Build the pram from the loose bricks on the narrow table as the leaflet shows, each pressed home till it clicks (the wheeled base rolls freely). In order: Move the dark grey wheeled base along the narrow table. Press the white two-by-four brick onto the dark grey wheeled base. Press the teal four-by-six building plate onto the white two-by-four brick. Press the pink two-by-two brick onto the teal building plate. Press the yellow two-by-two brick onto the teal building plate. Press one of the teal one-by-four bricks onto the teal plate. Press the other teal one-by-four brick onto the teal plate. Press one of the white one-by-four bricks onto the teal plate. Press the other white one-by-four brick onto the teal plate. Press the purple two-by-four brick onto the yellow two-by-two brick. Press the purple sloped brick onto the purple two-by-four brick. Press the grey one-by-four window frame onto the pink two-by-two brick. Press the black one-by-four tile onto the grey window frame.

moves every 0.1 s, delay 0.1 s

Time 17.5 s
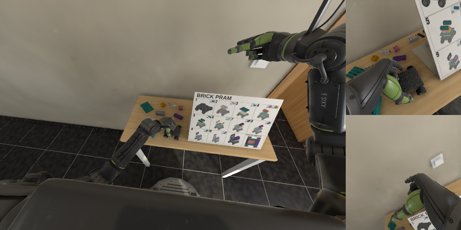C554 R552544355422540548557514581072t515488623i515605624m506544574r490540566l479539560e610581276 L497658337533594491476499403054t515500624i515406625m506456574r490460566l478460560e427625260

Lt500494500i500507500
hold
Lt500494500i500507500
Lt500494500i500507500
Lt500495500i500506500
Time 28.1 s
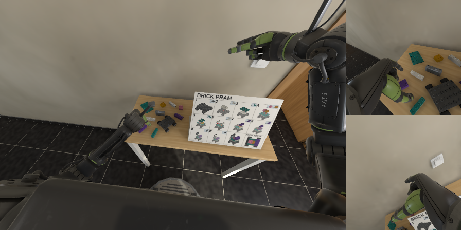C554 R552544355422540548557514581072t515488623i515605624m506544574r490540566l479539560e610581276 L452639345525594523569499428050t515498624i515409625m506456574r490460566l478461560e403615262

L470491492e476486488
L481494495
hold
L499499499
hold
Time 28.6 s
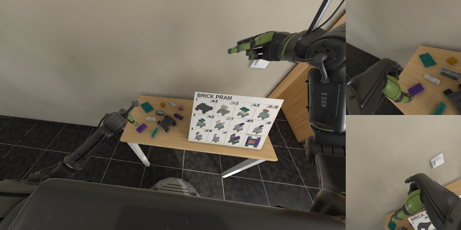C554 R552544355422540548557513581072t515488623i515605624m506544574r490540566l479539560e610581276 L441636342525594523569499428050t515498624i515409625m506456574r490460566l478461560e396611258

L500499499
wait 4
B500500499
B501501493
B502504482
B503506469
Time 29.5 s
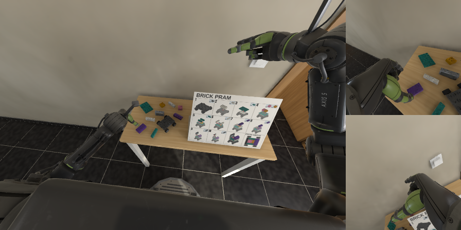C554 R552544355422540548557513581072t515488623i515605624m506544574r490540566l479539560e610581277 L441636343525594524570499428050t515498624i515409625m506456574r490460566l478461560e396611258

B504508457
B505510447
B505512440
B506513433
B507514428
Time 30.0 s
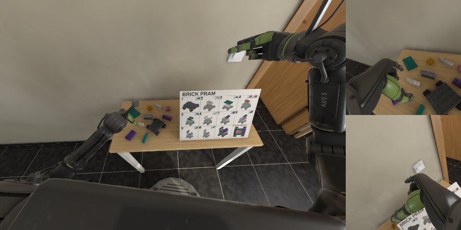C554 R552544355422540548557513581072t515488623i515605624m506544574r490540566l479539560e610581276 L441636342525594523570499428050t515498624i515409625m506456574r490460566l478461560e396611258

B508515424
B508515423
B508514424
B507514427
B506513432
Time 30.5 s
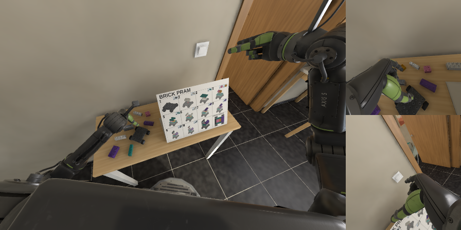C554 R552544355422540548557514581072t515488623i515605624m506544574r490540566l479539560e610581276 L441636342525594523570499428050t515498624i515409625m506456574r490460566l478461560e396611258

B505512440
B505510448
B504508458
B503506469
B502504481
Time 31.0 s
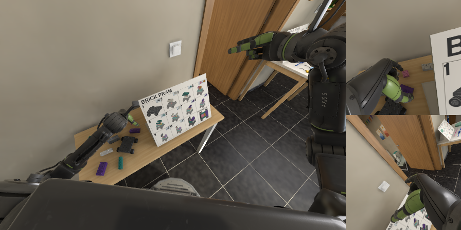C554 R552544355422540548557513581072t515488623i515605624m506544574r490540566l479539560e610581276 L441636342525594523570499428050t515498624i515409625m506456574r490460566l478461560e396611258

hold
hold
hold
hold
hold
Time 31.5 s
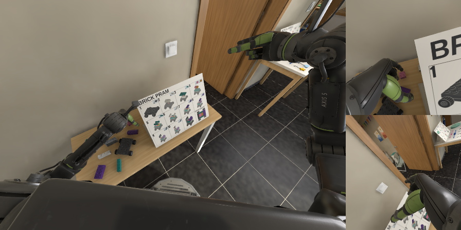C554 R552544355422540548557513581072t515488623i515605624m506544574r490540566l479539560e610581276 L441636342525594524570499428050t515498624i515409625m506456574r490460566l478461560e396611258

hold
hold
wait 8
R496499498500499502500
R490499497500497505500e499502500
R483499496499495509500e499502500
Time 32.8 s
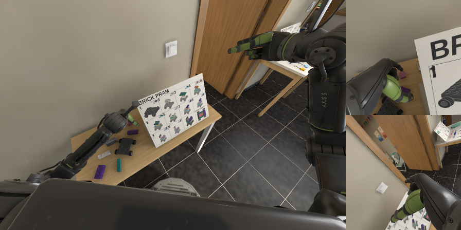C554 R551544355421538547556515582072t515488623i515605624m506544574r490540566l479539560e610581276 L441636342525594523570499428050t515498624i515409625m506456574r490460566l478461560e396611258

R476499494498493513500e498503500
R469498491497491517500e496505500
R464497488495489521500e496507500
R461496484493488525500e495507500
R458494480489486529500e495509500
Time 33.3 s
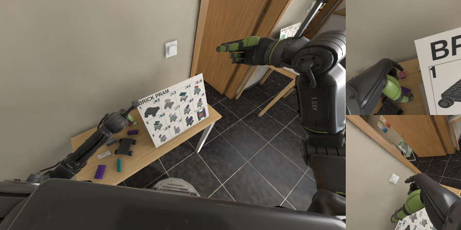C554 R535542350406514532535535587072t515488623i515605624m506544574r490540566l479539560e608584276 L441636342525594523570499428050t515498624i515409625m506456574r490460566l478461560e396611258

R457491477486484533500e494509500
R460488474482483536500e493511499
R463485472477482539500e492512499
R468483472472481542500e492512498
R475482474467480543500e492513498
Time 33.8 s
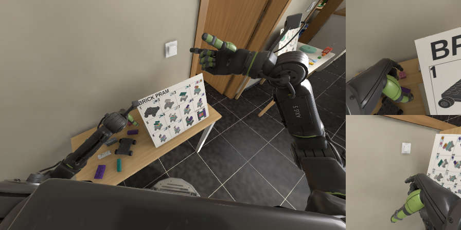C554 R513534336411456509474566570072t515488623i515605624m506544574r490540566l479539560e604590276 L441636342525594524570499428050t515498624i515409625m506456574r490460566l478461560e396611258

R483482478463479544500e491514497
R490484484458478545500e490515496
R496488492454478545500e489515496
R500494499451477545500e488515496
R502502506449476544500
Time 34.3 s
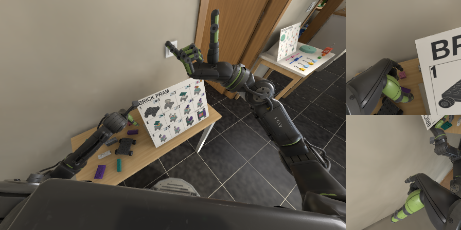C554 R508525330463416540408539498072t515488623i515605624m506544574r490540566l479539560e600597274 L441636342525594524570499428050t515498624i515409625m506456574r490460566l478461560e396611258

R503513512446477544500
R502524515445478544500
R499534516445480543500e486517493
R495545515444481542500e489514493
R492553511445484539500e490512493
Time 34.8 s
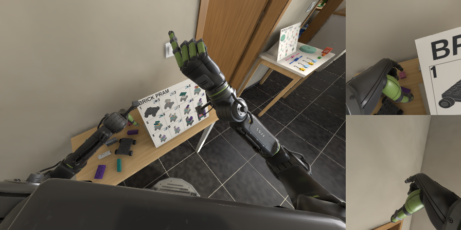C554 R509540340486473595427438472072t515488623i515605624m506544574r490540566l479539560e593605271 L441636342525594523570499428050t515498624i515409625m506456574r490460566l478461560e396611258

R489559505445487537500e489513492
R486562497447491534500e490511493
R483564489449494530500e490510493
R483563482451496526500e490510493
R483559475454499523500e491509494
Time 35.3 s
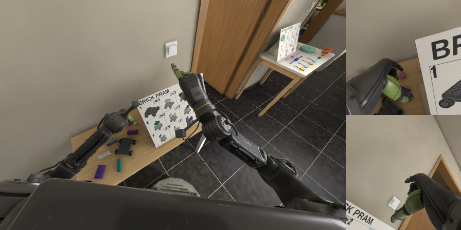C554 R500577338460550577481414547072t515488623i515605624m506544574r490540566l479539560e588612266 L441636342525594524570499428050t515498624i515409625m506456574r490460566l478461560e396611258

R485554471457501518500e492507495
R487549468460502514500e492506495
R489543467465503511500e493506495
R491536467469503508500e494505496
R494529470474503505500e495504497
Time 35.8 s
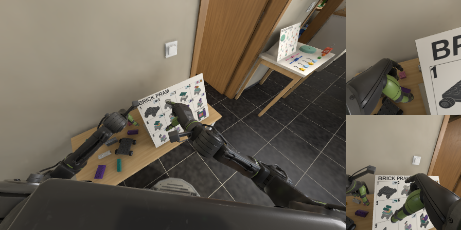C554 R492606320442576529504466594072t515488623i515605624m506544574r490540566l479539560e584616263 L441636343525594523570499428050t515498624i515409625m506456574r490460566l478461560e397611258

R496522473479503504500e495503497
R497517478484503502500e496503498
R498512483488502501500e497502499
R499507489493501501500e498501500
R500502495497500500500
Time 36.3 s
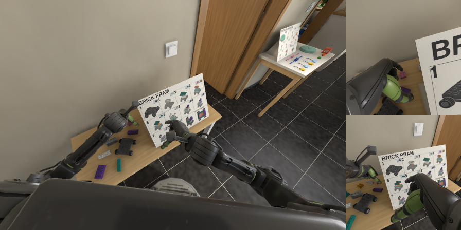C554 R489616307438578507510499600072t515488623i515605624m506544574r490540566l479539560e582617261 L441636343525594523570499428050t515498624i515409625m506456574r490460566l478461560e397611258

hold
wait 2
R501499499
hold
R502498498
hold
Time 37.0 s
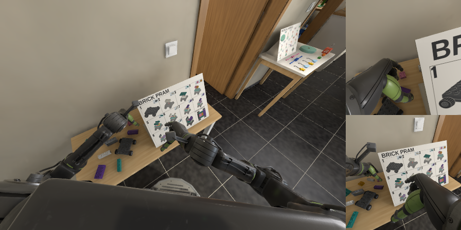C554 R490616307439579506510500600072t515488623i515605624m506544574r490540566l479539560e582617262 L441636343525594523570499428050t515498624i515409625m506456574r490460566l478461560e397611258

hold
hold
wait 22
R488494506500497499500 L496501512499501497500
R475488512499496497500t500505502i500490502 L492503526498503493500t501494500i500506500
R465480508t500512502 L489507535496505490500t501488500i500512500
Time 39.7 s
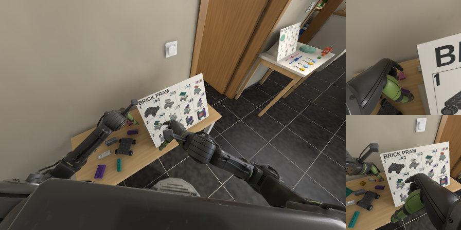C553 R484614310440580504506500600070t515489623i515603624m506544574r490540566l479539560e575616268 L439637348530593521568495427048t515496624i515410625m506456574r490460566l478461560e396610261

R460476497499502500500t500511501i500491501 L490510537495506488500t500488500i500512500
R457488487499506502500t500505500i500495500e449501510 L498515531496507488500t500497500i500503500
R458507482499507504500t500502500i500496500e459506494 L507519524497507489500t500491499i500508499m500500498r500500498l501499498
R464526486500506505500i500499500e476511483 L511519523502506494500t500501500i500502500m500500501r501500500l501500500
R469538493501503505500t500506501i500495501m500500499l500500499e490512480 L511516525507505498500t500494499i500509499m500500499r500500499l500500499
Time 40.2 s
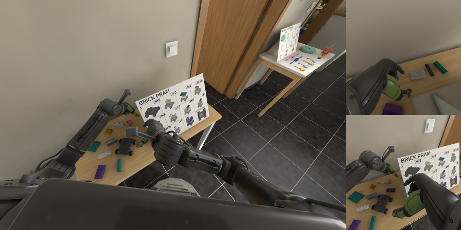C554 R463614305438578507515502599054t515499625i515592626m506544574r490540566l479539560e554619270 L441645364550586512556478420028t515483624i515424625m506456573r490460565l479461559e400610268

R473544501502500505500t500503500i500499500m500500499l501500500e499509483 L511511519512504502500t500501500i500498500m500500501r500500501l500500501
R476547506502498505500t500503500i500495500e502507487 L512508509514503505500
R478548509502497505500t500508500i500490500m500500497r500501498l500501498e502505490 L511506503512502505500
R479546509502496505500t500499499i500502499m500500501r500501500l500500501e499503493 L508504502509502504500
R482538509501496505500r500500501l500500501e496502496 L505502501506502502500
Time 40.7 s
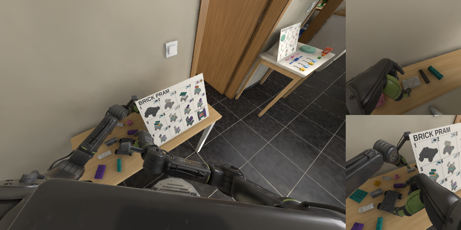C554 R448639308431572508511500599042t515507625i515584626m506544572r490541565l479540558e552622263 L445650371546585526552498415030t515484624i515422625m506456574r490460566l479461559e405614267

R486527507501497504500e494501497
R493515504e495500498
hold
hold
hold
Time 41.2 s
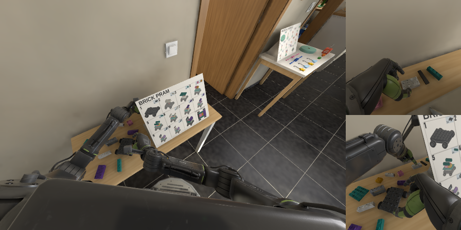C554 R444646310428569506509500600050t515502624i515591625m506544574r490540566l479539560e551622262 L445651371546585527551500414030t515484624i515422625m506456574r490460566l479461559e405614266

hold
hold
L502498499
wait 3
L504508503
L506518507500501500500
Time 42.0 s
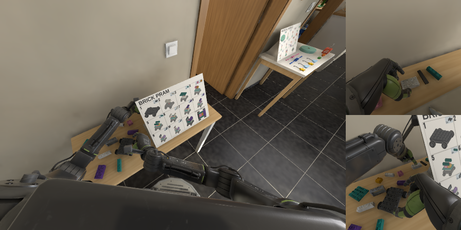C554 R444646310428569506509500600050t515502624i515591625m506544574r490540566l479539560e551622262 L446651371546585527551500414030t515484624i515422625m506456574r490460566l479461559e406615267

L508520506
L508517504
L506511502
L503506501
L502506500
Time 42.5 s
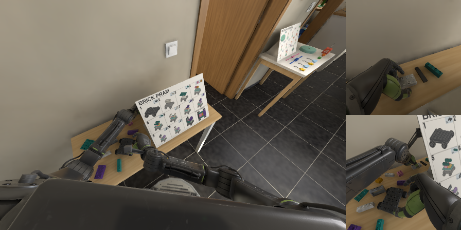C554 R444646310428569506509500600050t515502624i515591625m506544574r490540566l479539560e551622262 L449661374546585527550500414030t515484624i515422625m506456574r490460566l479461559e411617268

L502508499
L501506499
L500503498499501501500
hold
Lt498501501
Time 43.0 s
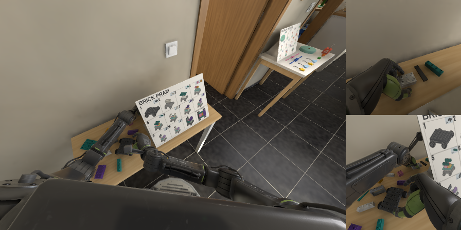C553 R444646310428569506509500600050t515502624i515591625m506544574r490540566l479539560e551622263 L449663375546585526550500413030t517484624i515422625m506456574r490460566l479461559e412617269

R500501500 Lt497504501i500496501
R497512500499501500500e497497507 L500498498t496505501
R494522501499502500500e495495512 L501493498t496506500i499496500
R494521501e494495510 L501493499
R497516500e496497506 Lt500501500i500500499
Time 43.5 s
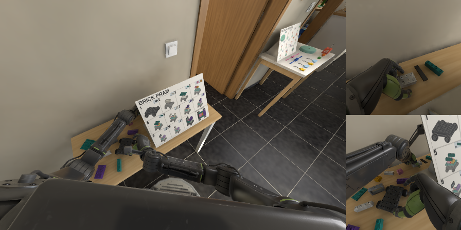C554 R442653310429570507510501599050t515502624i515591625m506544574r490540566l479539560e549620266 L449661374546585526550499413037t514489625i515418626m506456574r490460566l479461559e411616269

R500513499e498499501 Lt501499500i500501500
R501511499e498501498
R501507498i500500501e498500498
Rt498501501e498500499 Lt501499500
R500504499t497502501 L500499500t501496500i500505500
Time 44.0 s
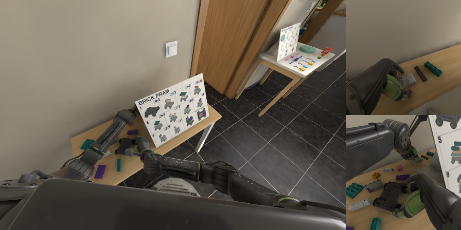C553 R441658311428569507510500599052t518501624i516593625m506544574r490540566l479539560e548620266 L449661374546585526550500413036t514489625i515419625m506456574r490460566l479461559e411616269

Ri499498500
Ri499499500 Lt500496500i500505500
Rt498509501i500494501m500500499r500500499l500500499 Lt500496500i500505500
Rt499510501i500493501m500500497r500500497l500500497 Lt500496500i500505500
Lt500496500i500505500
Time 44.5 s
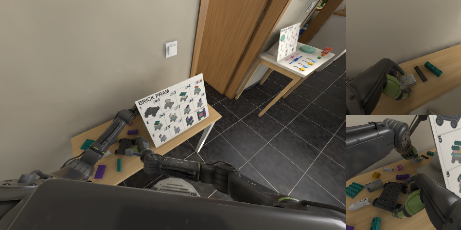C553 R441658311428569507510501600054t517500624i516592626m506544574r490540566l479539559e548620266 L449661375546585526550500413027t515483625i515425625m506456574r490460566l479461559e411616269

Rm500500497r500500497l501500497 Lt500495500i500506500
Rm500500497r500501498l501501498 Lt500495500i500506500
Rr500501498 Lt500495500i500506500
Lt500495500i500506500
Lt500498499i500502499
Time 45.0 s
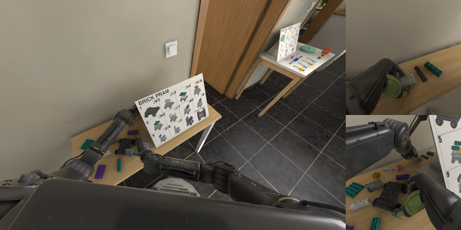C553 R441658311428569507510501600053t517500624i516592626m506544569r490541561l479540556e548620266 L449661375546585526550500413017t515477625i515433626m506457574r490460566l479461559e411616269

Lt500492498i501508498m500500499r500500499l500500499
Lt501486496i502514496m500500497r500500497l500500497
Lt502482496i503517495l501500497
Lm500500497r500500497
Lt501482496i502517495m500500497r500500497l501499498
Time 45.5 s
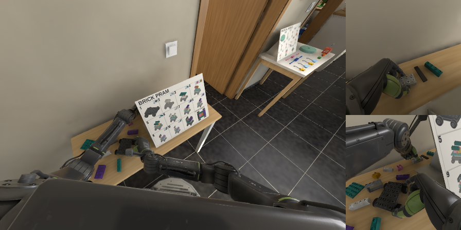C553 R441658311428569507510501600053t517500624i516592626m506544569r490541561l479540556e548620266 L449661374546585526550500413015t515475624i516434625m506456571r490460563l479461557e410616269

Lm500500497l501500498
Lm500500497r500500497l500500498
Lm500500497l500500498
L500495499m500500497r500499497l500500498
L500489499
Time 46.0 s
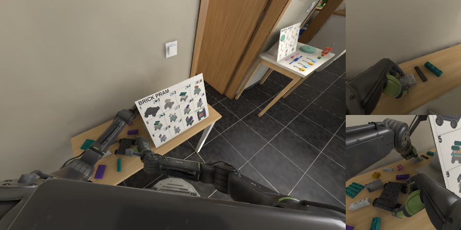C554 R441658311428569507510501600053t518500624i516592626m506544569r490541561l479540556e548620266 L449660374546585526550500413015t515475624i515434625m506456566r490460559l479460553e410616269

L500481499m500500497r500499498l500499498
L500475499e491495503
L500478499e492495503
L501488499m500499499r499499499l500499499e497497502
Le499499501
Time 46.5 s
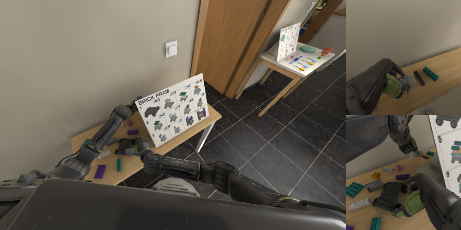C553 R441658311428569507510501600053t518500624i516592626m506544569r490541561l479540556e548620266 L449651374546585526550500413015t515475624i515434625m507456563r490459557l478459551e408614270

L500499500
hold
hold
hold
L500499500
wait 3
Le495496502
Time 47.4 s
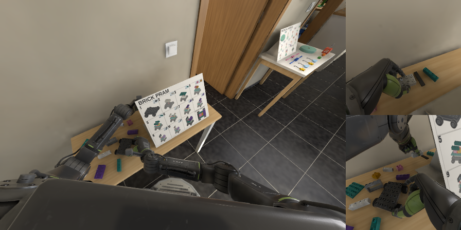C554 R441658311428569507510501600053t518500624i516592626m506544569r490541561l479540556e548620266 L449651375546585526550500413016t515475624i515434625m507455562r490458556l478459551e407614271

L501499499e485487506
Le479481510
L500500499e479479512
L501500498e481479512
Le483478512
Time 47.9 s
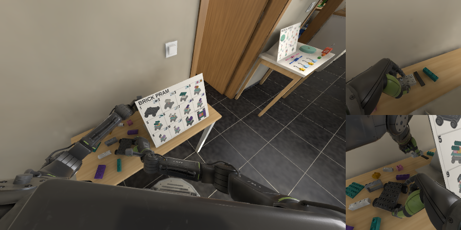C554 R441658311428569507510501600053t518500624i516592626m506544569r490541561l479540556e548620266 L449651375545585526550500413016t515475624i515434625m507455562r490458556l478459551e398605276

Le485478513
L500500499e487478513
Le489478513
L500499499e491479513
Le493480512
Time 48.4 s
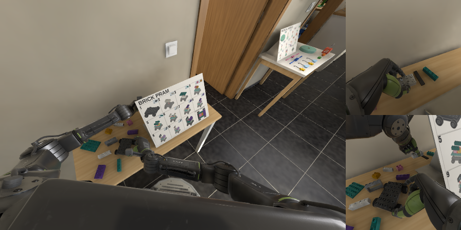C554 R441658311428569507510501600053t518500624i516592626m506544569r490541561l479540556e548620266 L449651375545585527550501413016t515475624i515434625m507455562r490458556l478459551e392593283

L501499498499500499500e495484509
Le498491506
hold
hold
L500499499500501501500
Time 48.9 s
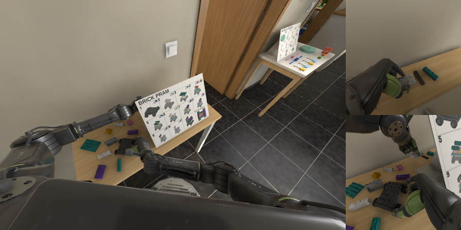C554 R441658311428569507510501600053t518500624i516592626m506544569r490541561l479540556e548620266 L449651375546585526550499414016t515475624i515434625m507455562r490458556l478459551e390589285

L498499496500506501500
L495499493499511502500
L493499492499515503500
Rt497509500 L493499492499517504500
L493500492498518505500
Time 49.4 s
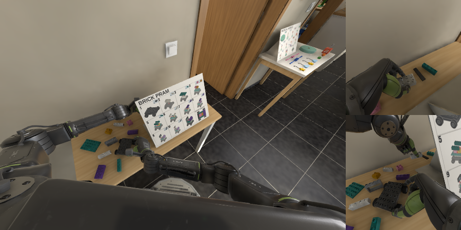C554 R441658311428569507510501600053t518500624i516592626m506544569r490541561l479540556e548620266 L447651372547587517534500406016t515475624i515434625m507455562r490458556l478459551e386583285

L493499492498518505500
L492498492499518505500
Rm500500499 L492498492500518505500
Rr500500499l500500499 L492498492500519505500
Rm500500499 L493498491500519505500
